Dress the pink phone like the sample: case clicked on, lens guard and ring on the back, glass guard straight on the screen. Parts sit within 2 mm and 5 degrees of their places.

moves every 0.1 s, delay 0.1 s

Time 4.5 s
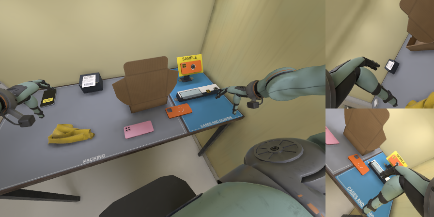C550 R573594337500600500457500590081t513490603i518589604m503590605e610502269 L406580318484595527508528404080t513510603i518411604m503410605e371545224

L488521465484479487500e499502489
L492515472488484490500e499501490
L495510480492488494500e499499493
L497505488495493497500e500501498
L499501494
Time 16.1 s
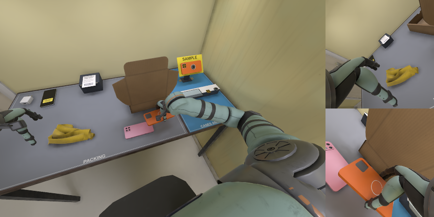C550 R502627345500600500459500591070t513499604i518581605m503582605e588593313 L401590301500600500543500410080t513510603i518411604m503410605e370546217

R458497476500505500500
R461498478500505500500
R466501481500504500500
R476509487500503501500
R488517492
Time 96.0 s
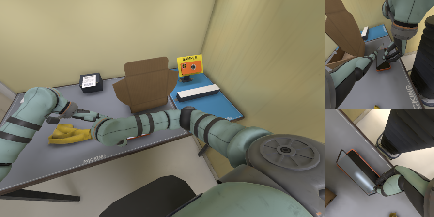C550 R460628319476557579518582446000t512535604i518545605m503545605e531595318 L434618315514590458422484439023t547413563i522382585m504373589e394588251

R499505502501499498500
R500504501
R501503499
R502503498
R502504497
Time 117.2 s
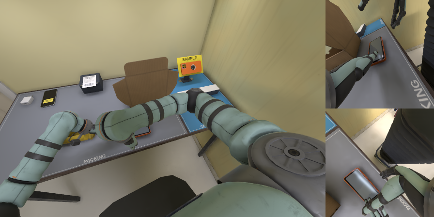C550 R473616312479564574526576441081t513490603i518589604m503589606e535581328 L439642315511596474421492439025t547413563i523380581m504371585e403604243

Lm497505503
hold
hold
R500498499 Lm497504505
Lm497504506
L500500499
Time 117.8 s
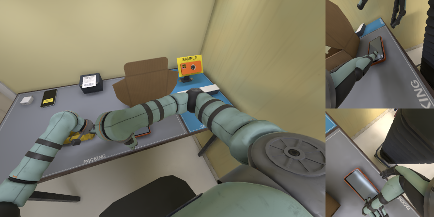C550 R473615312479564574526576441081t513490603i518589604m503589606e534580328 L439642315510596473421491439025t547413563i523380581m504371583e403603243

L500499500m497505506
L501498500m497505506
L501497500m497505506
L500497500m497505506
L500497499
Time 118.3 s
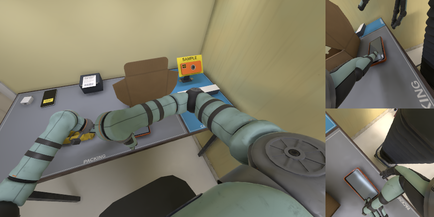C550 R473615312479564574526576441081t513490603i518589604m503589606e534580328 L439641315510596473421491439024t547413563i523380581m503372586e402603244

L500497498m498505505
L501497498m498504504
L501496498m499502503
L501495498m500501502
L501494499m501500500
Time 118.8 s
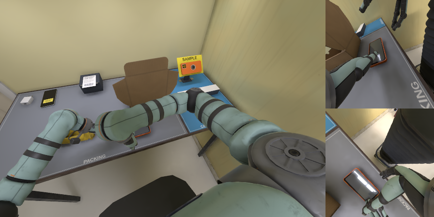C550 R473615312479564574526576441081t513490603i518589604m503589606e534580328 L440640315509596473422490439023t547413563i523380581m501375590e402602244

L501491499m501501501
L504490498498500500500m501497497
L511492496496500499500m501496496
L519494494494499498500m501497496
L523495492493499498500
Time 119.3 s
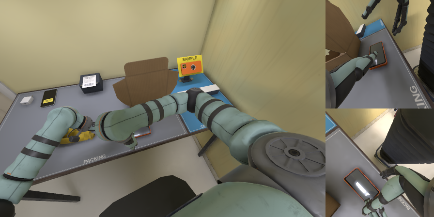C550 R473615312479564574526576441081t513490603i518589604m503589606e534580328 L442636314510595469422488439024t547413563i523380581m503373588e401601245

L523497492493499498500
L519499493494499498500
L513501495496500498500
L507504497498500499500
L503505499
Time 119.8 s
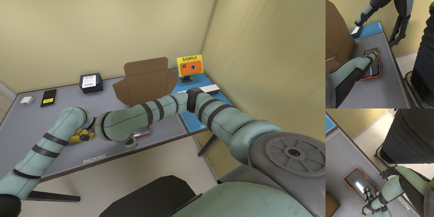C550 R473615312479564574526576441081t513490603i518589604m503589606e534580328 L453636310513590459422484440024t547413563i523380581m503372586e404601247

L501505499
L500504499
L500503499
L500503499500500500500
L501504500m500501501
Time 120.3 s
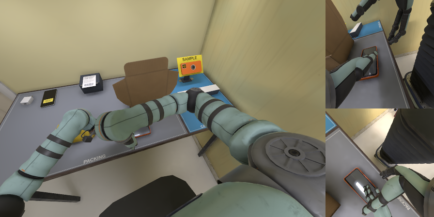C550 R473615312479564574526576441081t513490603i518589604m503589606e534580328 L453639310514590459422484439025t547413563i523380581m504371585e404602247

L501504500m499501502
hold
Lm497501502
Lm496502503
Lm495503504
hold
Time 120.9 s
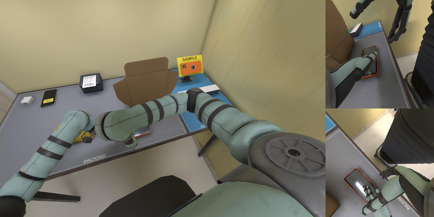C550 R473615312479564574526576441081t513490603i518589604m503589606e534580328 L453640310515590460422486439026t547413563i523380581m506369584e405603247

Lm494504505
Lm494505505
Lm494505505
Lm493505504
Lm493503503
Lm493504503
Lm493504504
hold
R501499500
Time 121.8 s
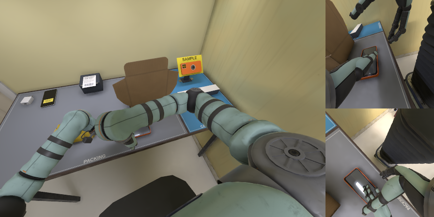C550 R473616312479564574526576441081t513490603i518589604m503589606e534580328 L453640310515590460422486439025t547413563i523380581m504370584e405603247

hold
hold
Lm493504505
hold
hold
Lm493505505
hold
hold
Lm492506506
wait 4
L500500499
L500497499e501500503
L500496499m493506506
L500495499
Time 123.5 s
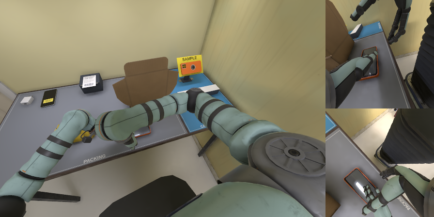C550 R473615312479564574526576441081t513490603i518589604m503589606e534580328 L453639310515590460421486440025t547413563i523380581m502372586e405603247

L499492498m496505504
L497490498m497504503
L494483497m501500500
L491476496m505496496
L488471495m506495495
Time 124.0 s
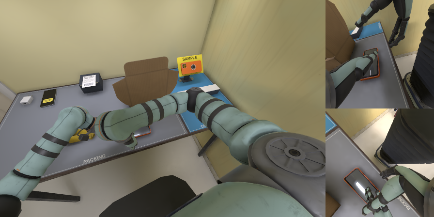C550 R473615312479564574526576441081t513490603i518589604m503589606e534580328 L451634309514590459422484439022t547413563i523380581m497377591e402600247

L487469495m505496496
L489473495
L492480496
L496488498
hold
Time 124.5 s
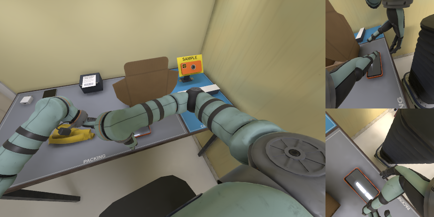C550 R473615312479564574526576441081t513490603i518589604m503589606e535580328 L445620307514590459422484439025t547413563i523380581m504371585e394592246

hold
hold
hold
L500499499
hold
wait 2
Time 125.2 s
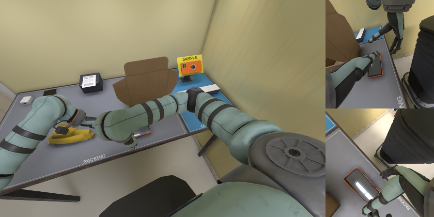C550 R473615312479564574526576441081t513490603i518589604m503589606e534580328 L444619307514590458422484439025t547413563i523380581m504371585e394592246

hold
hold
hold
hold
hold
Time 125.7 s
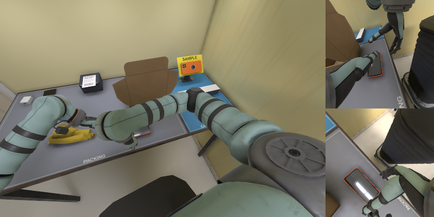C550 R473615312479564574526576441081t513490603i518589604m503589606e534580328 L444619307514590458422484439025t547413563i523380581m504371585e394592246

hold
hold
hold
hold
hold
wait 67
done
